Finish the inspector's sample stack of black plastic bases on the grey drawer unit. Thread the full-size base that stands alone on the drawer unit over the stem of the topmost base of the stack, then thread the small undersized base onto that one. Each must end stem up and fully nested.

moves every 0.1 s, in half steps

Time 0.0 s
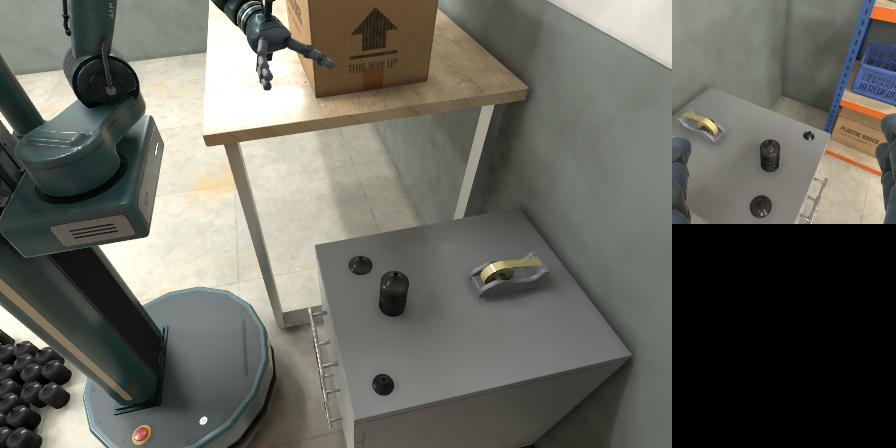C546 R481573414556532424422490438106t500437622i510562623m490562623e413520430

R500500497t500501500i500499500m500499500
R501506496500498503500t500509500i500491500m500491500
R502514494501494508500t500512500i500488500m500488500
R507530488504488518500t500511499i500489499m500489499
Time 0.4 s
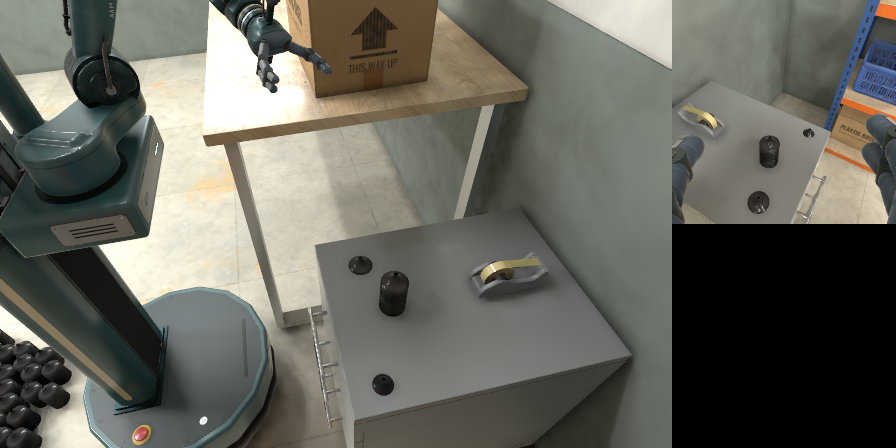C546 R482576414557535426425487436091t500446623i510552624m490552624e413519430

R512546484505480526500t500508499i500490499m500490499
R519562479504472534500t500506500i500489500m500489500
R521574476505466539500t500506500i500488500m500488500
R522582474505460542500t500506500i500488500m500488500
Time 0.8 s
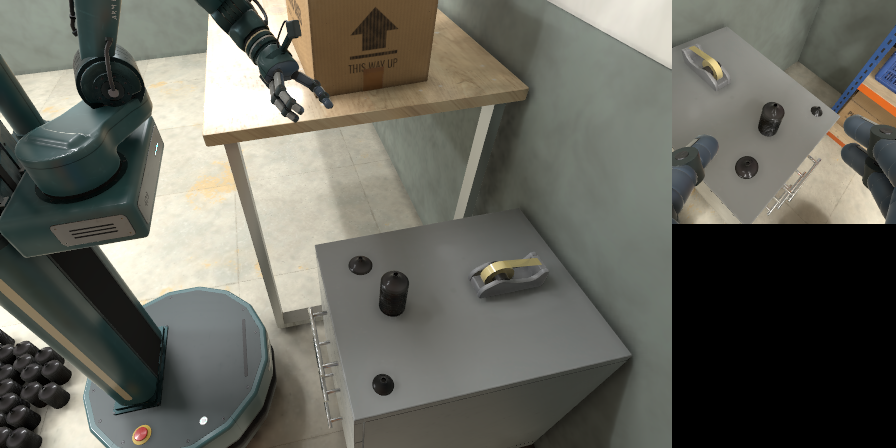C546 R486591410560552440446471421070t500454622i510539623m490539623e416519426

R524586473505456542500t500507500i500488500m500488500
R525586471505452539500t500508500i500489500m500489500
R524586473506450535500t500509500i500495500m500495500
R524588473507450533500t500509500i500496500m500496500e564518466
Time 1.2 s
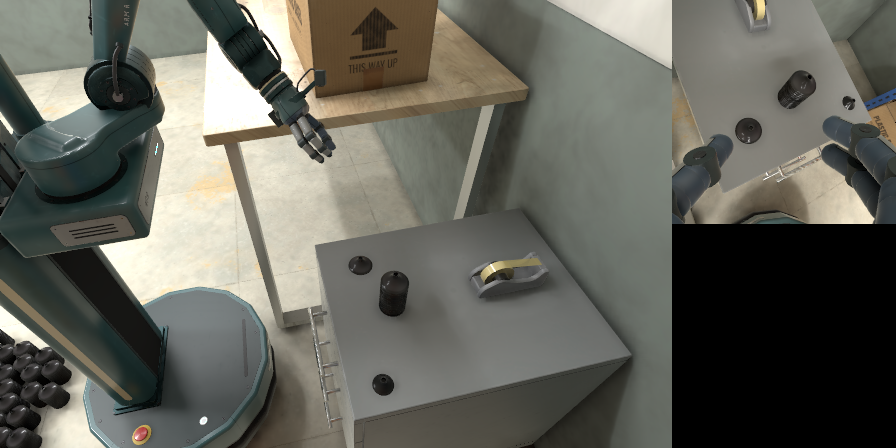C546 R492610405560571463486464408051t500464622i510529623m490529623e427520419

R524588473507448531500t500509500
R516570480506458522500t500502500i500497500m500497500
R510542487505474514500t500512498i500488498m500488498
R506522492503484505500t500504499i500497499m500497499
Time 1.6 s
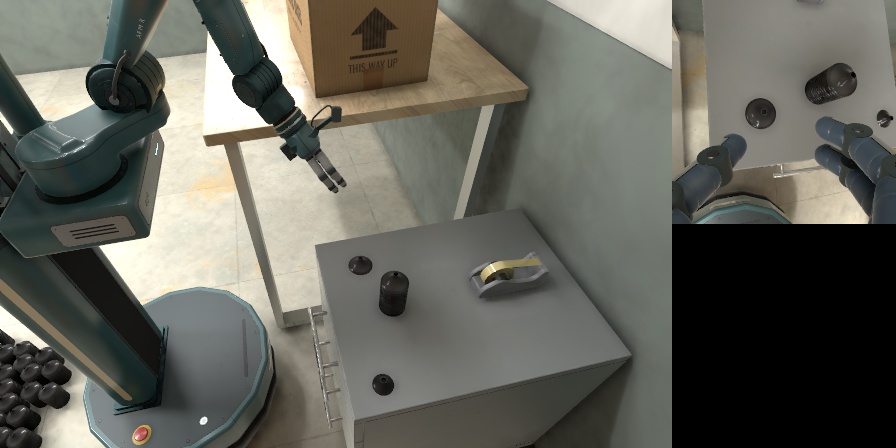C546 R495623401556581481516467407034t500473622i510522622m490522623e440525412

R505518494502486504500t500513497i500492498m500492498
R506520492502488504500t500498501i500505501m500505501
R510520497502488504500e539510482
R510520497502488504500i500506501m500506501e552504475
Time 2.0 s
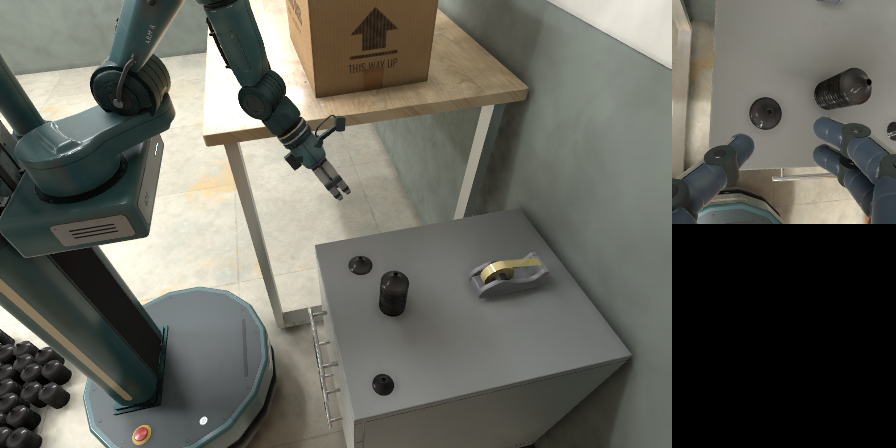C546 R497628401554583487525469409036t500474622i510525623m490525623e446527409

R506520489502488504500e553504468
R503520487502490504500e543506470
R502518491502488504500e537510476
R505524494502486504500e541516474
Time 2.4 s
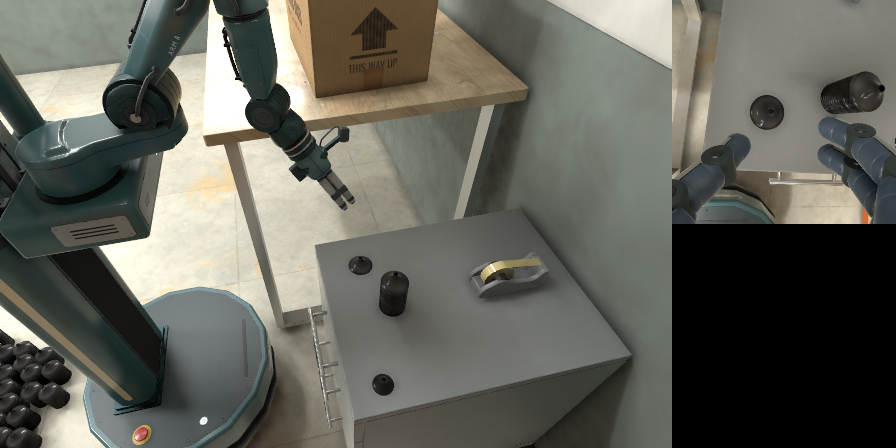C546 R498633399552585492534470411039t500473622i510526623m490526623e456528402

R509532492505484504500e545524469
R509536489505482504500e540528465
R509534492503480505500e528530464
R507534491503480505500e515532461
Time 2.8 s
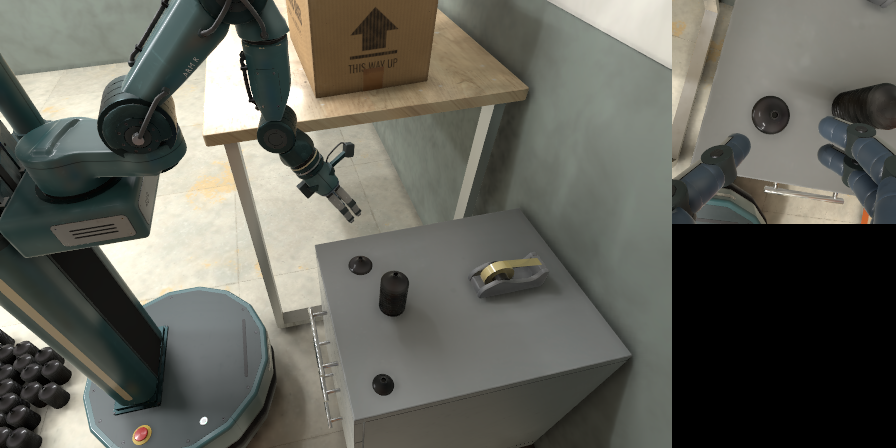C546 R501641397550587501547474415039t500473622i510526623m490526623e464534395

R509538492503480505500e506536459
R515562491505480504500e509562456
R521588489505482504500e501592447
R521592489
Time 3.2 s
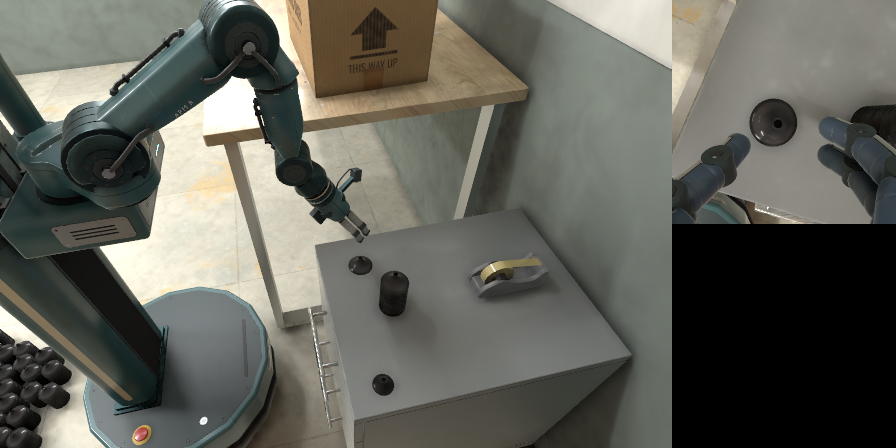C546 R504656395546588509558477421039t500473622i510526623m490526623e466547386

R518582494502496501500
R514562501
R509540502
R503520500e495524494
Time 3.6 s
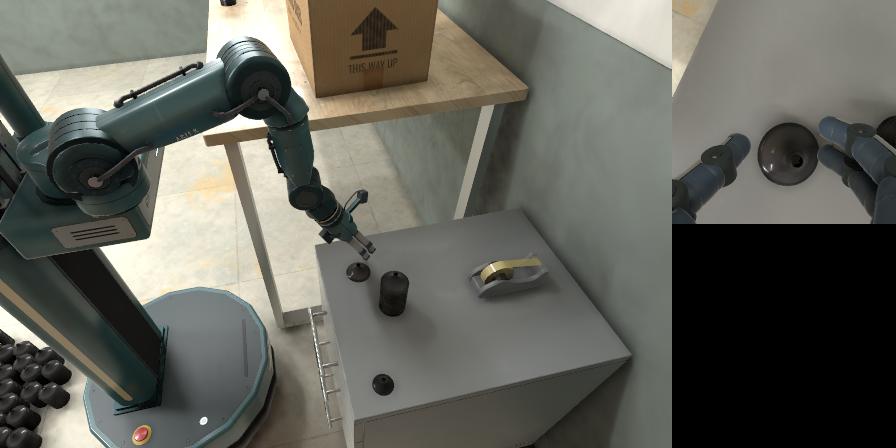C546 R507668395546588509558478422039t500473622i510526623m490526623e468562384

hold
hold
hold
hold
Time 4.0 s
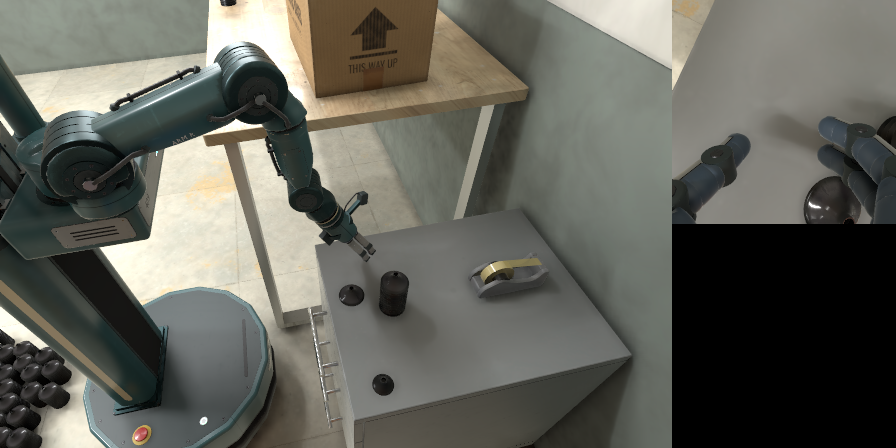C546 R507668395546588510558478422039t500473622i510526623m490526623e467563383

hold
R495496486500502500500
R492492471500506500500
R487488449500512500500
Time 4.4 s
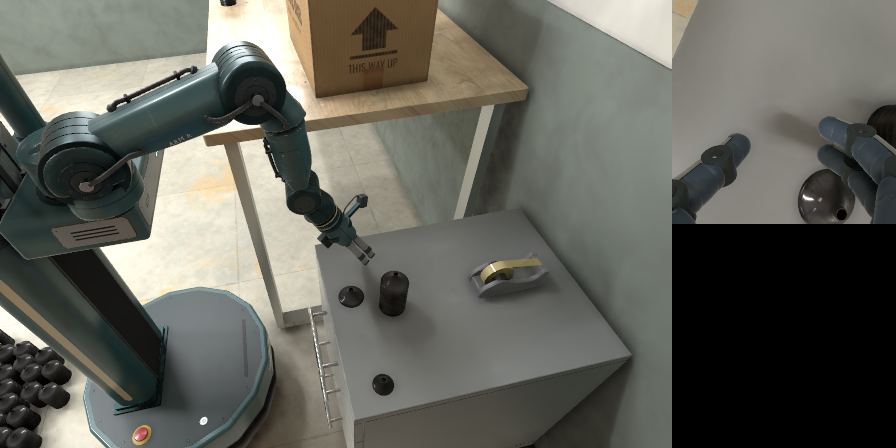C546 R506667391546588508556478420039t500473622i510526623m490526623e467562381

R480488431500518500500
R479496426500522500500
R480506431499522502500e477508454
R487518452499514502500
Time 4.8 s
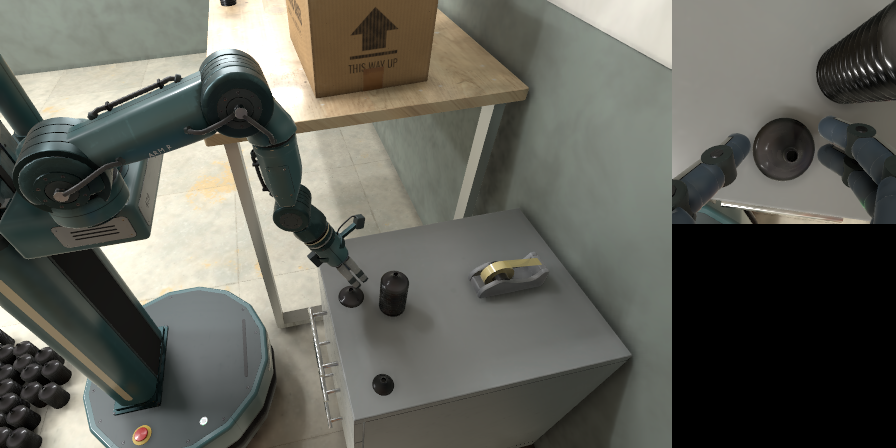C546 R502668376546589501543478413039t500473622i510526623m490526623e464561372

R491522475e484528478
R498516493e492522491
R498504499
hold
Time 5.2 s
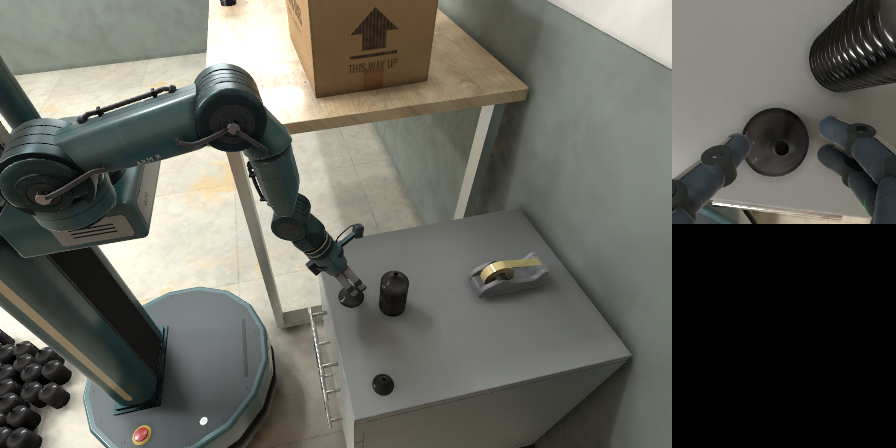C546 R502670374546589500543478412039t500473622i510526623m490526623e462564370

hold
hold
hold
R497498500
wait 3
R498508499t500505500i500495500m500495500
R497516500
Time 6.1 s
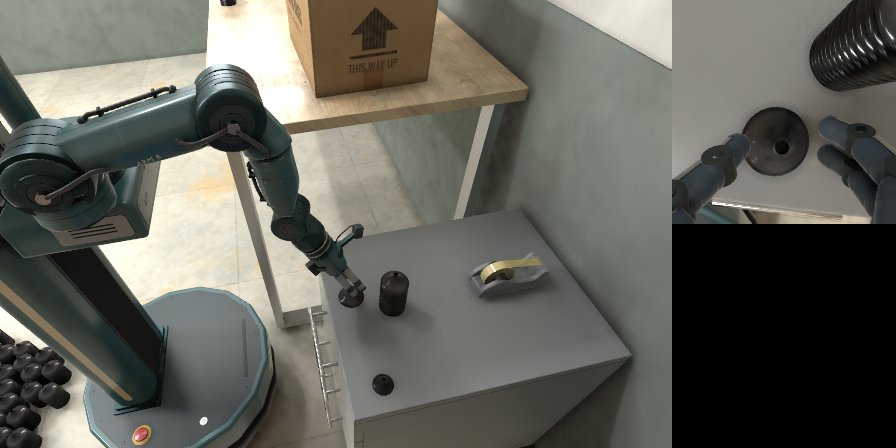C546 R502671374546589500543478412038t500474622i510526623m490526623e462565370

R497520500t500505500i500495500m500495500e492522497
R498518499t500505500i500495500m500495500e489520494
Rt500505500i500495500m500495500
R499500502t500505500i500495500m500495500
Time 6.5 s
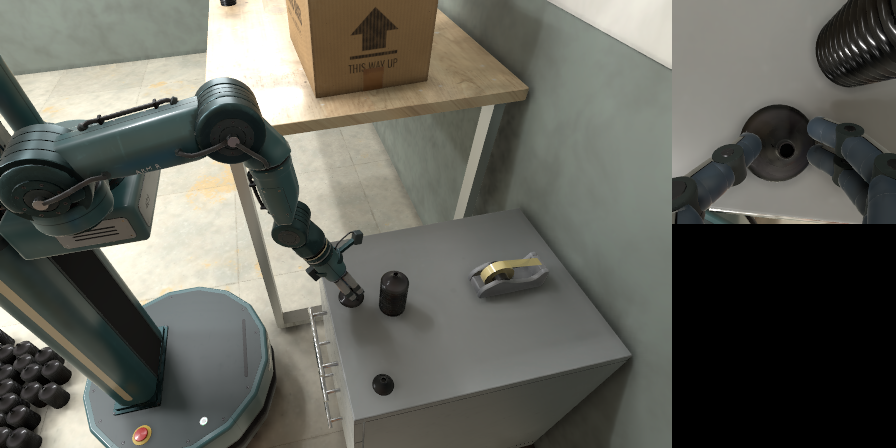C546 R502675374546589500543478412025t500480622i510519623m490519623e461569369

R499500502t500505500i500495500m500495500
Rt500505500i500495500m500495500
Rt500505500i500495500m500495500
Rt500505500i500495500m500495500
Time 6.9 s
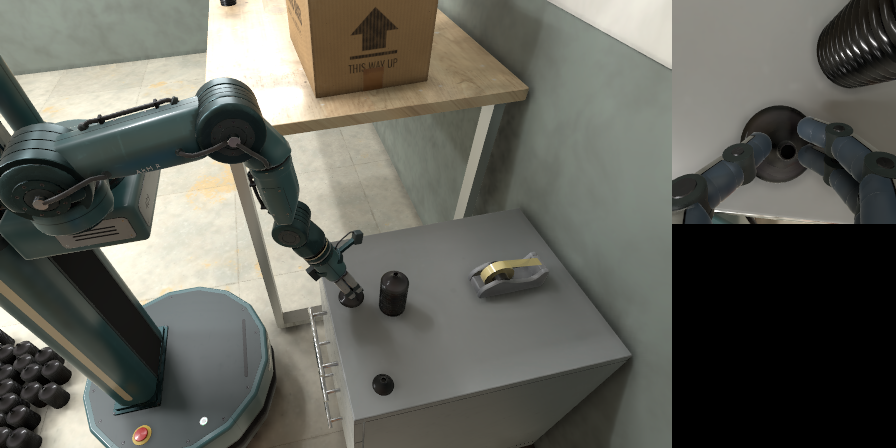C546 R502675374546589500543478412013t500486622i510514623m490514623e461569369

Rt500505500i500495500m500495500
Rt500505500i500495500m500495500
Rt500505500i500495500m500499500
Rt500506500i500495500
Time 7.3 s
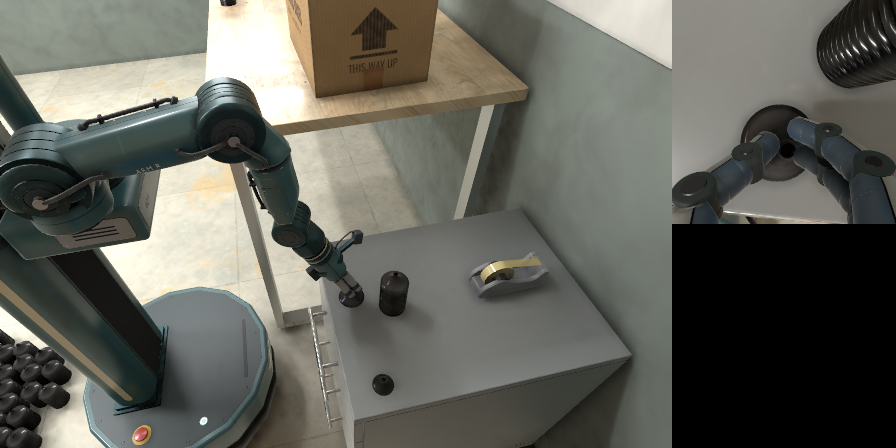C546 R502675374546589500543478412005t500490623i510508623m490511624e461569369

Rt500506499i500495500m500500499
Rt500503498i500499499m500496498
R500498500m500494498
R500488500
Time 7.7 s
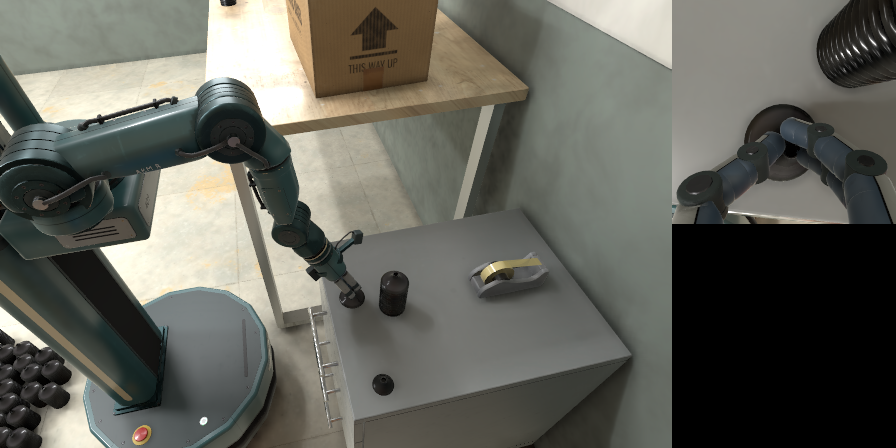C546 R502675374546589500543478412001t500493622i510505622m490513624e461569369

R500476500m500495499e487480495
R503460500e476470492
R505444497e477458490
R508428496e476444489
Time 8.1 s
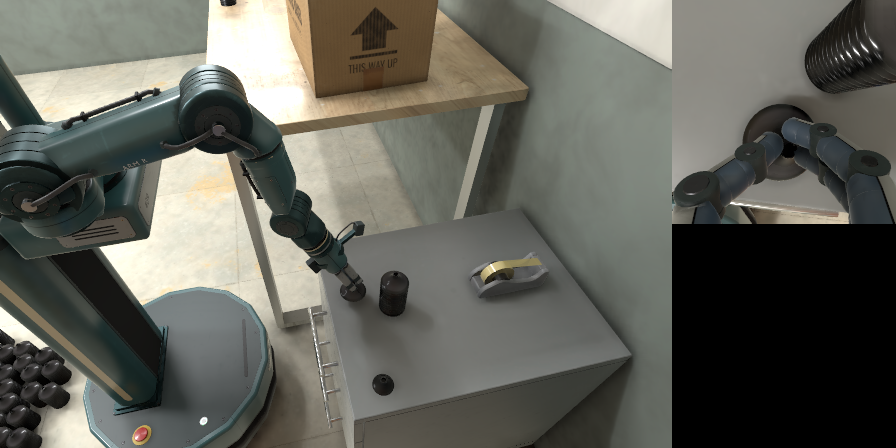C546 R503666374546589500543478412002t500492622i510506622m490512624e457562368

R515416497
R525416494
R539426490
R548448487502502501500
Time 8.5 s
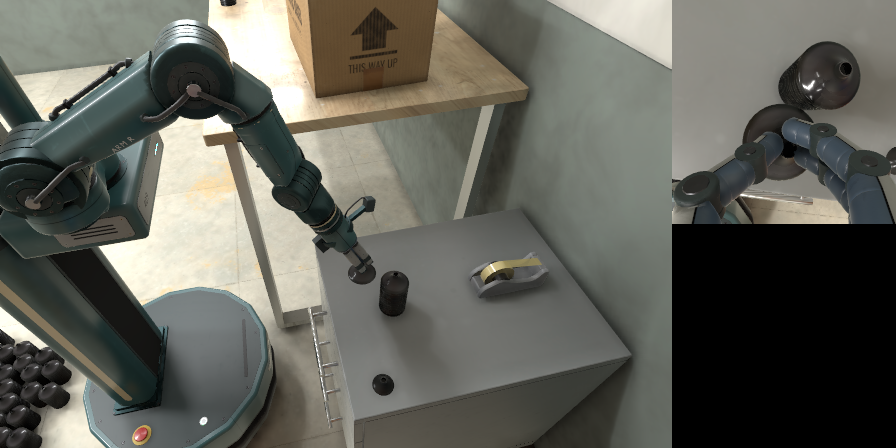C546 R508649372546589501543478412002t500492622i510506622m490512624e456548365

R551470487
R541486489
R526494493
R511496496500500497500
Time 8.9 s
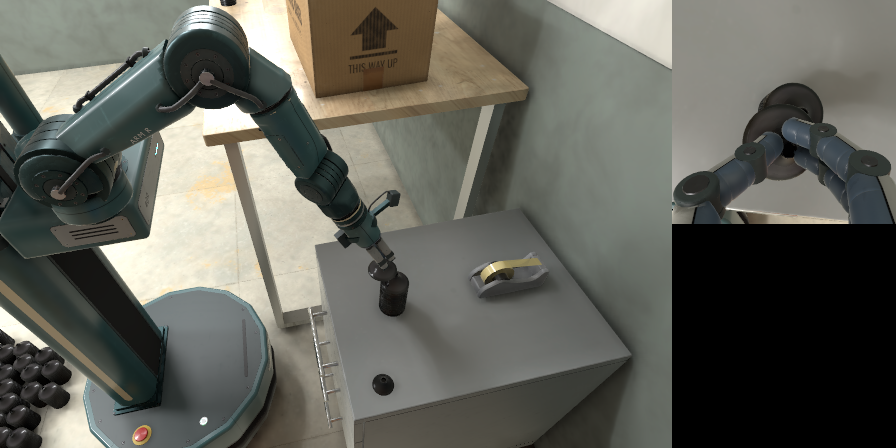C546 R517645370546589501543479412002t500492622i510506622m490512624e462546365

R502498497
hold
hold
R510500497
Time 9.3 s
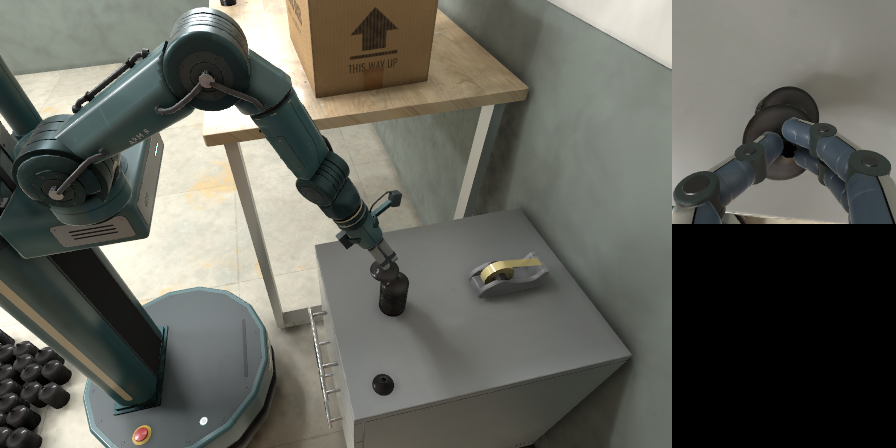C546 R518645370547589501542479412002t500492622i510506622m490512624e461546364

R519502495
R525510494
R522518494
R512522497
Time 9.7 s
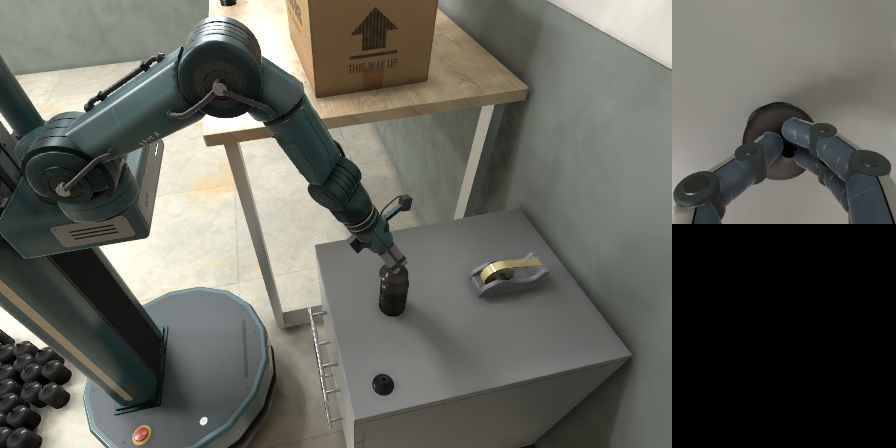C546 R523648368546589501542479412002t500492622i510506622m490512624e465549364

R504520498
R498516499
R497514500
hold
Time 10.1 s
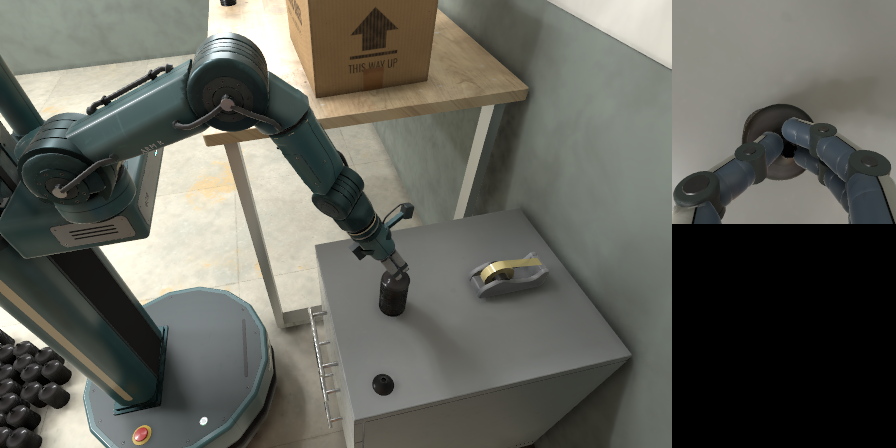C546 R523652368546589501542479412002t500492622i510506622m490512624e466553364

hold
hold
Rt500502500m500497499
R498498499t500501500m500499500
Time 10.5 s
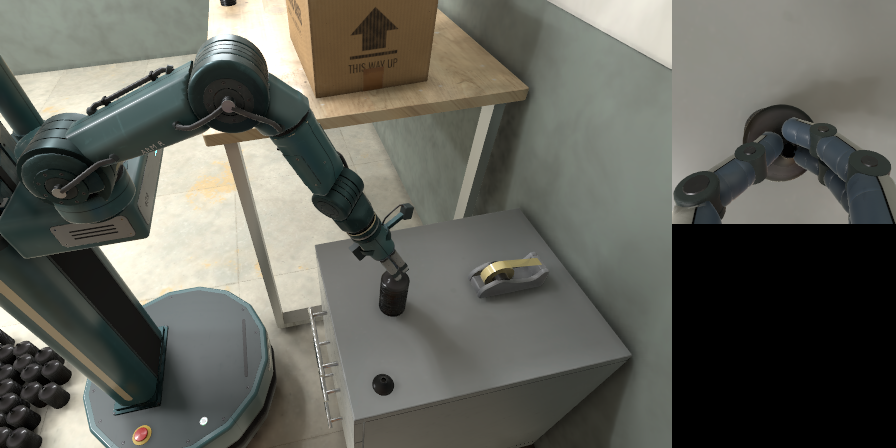C546 R523652368547589501542479412002t500492622i510506622m490512624e466553364

R498494499t500499500i500501500m500501500
R498492499t500498500i500503500m500502500
R498486499500504500500t500496500i500504500m500504500
R498480493499510502500t500495500i500505500m500505500
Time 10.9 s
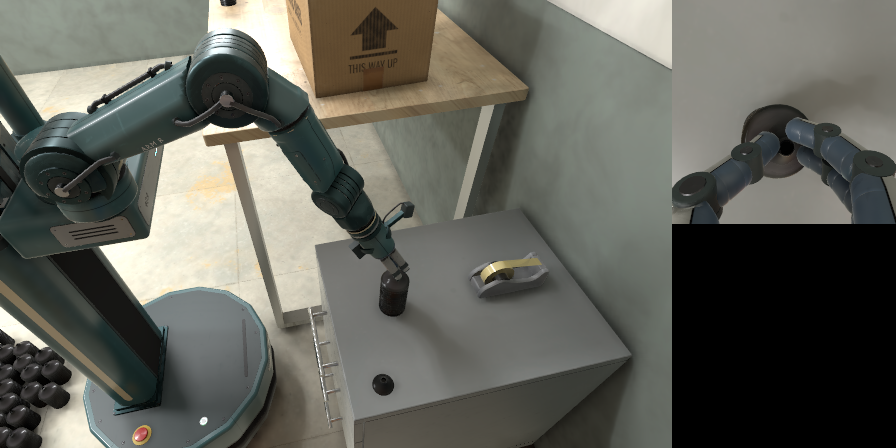C546 R523650368546589500540479411008t500489623i510509622m490515624e466552364

R494478472499516502500t500488500i500513501m500511500
R488480447500522500500t500484500i500517501m500513499
R483498421500524500500m500509499
R481518404498522499500
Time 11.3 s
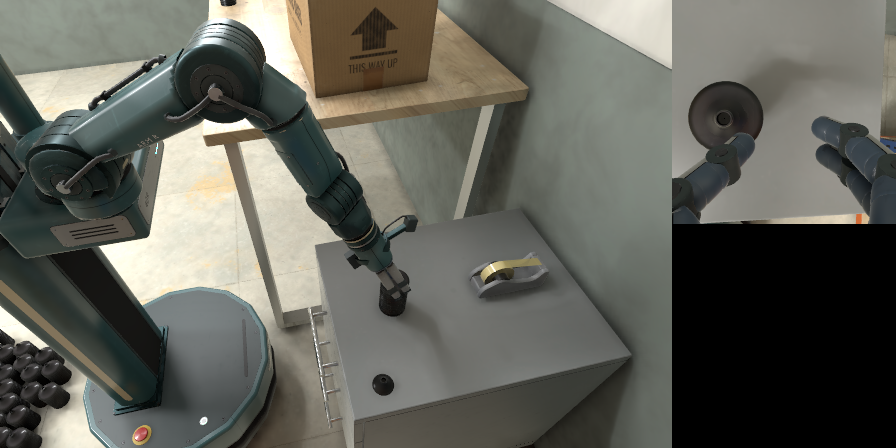C546 R521648354545589492526479406036t500474623i510524623m490526623e466548360

R481534401498520499500i500504500
R481542404500518497500
R482550410500520497500
R481556417498522499500
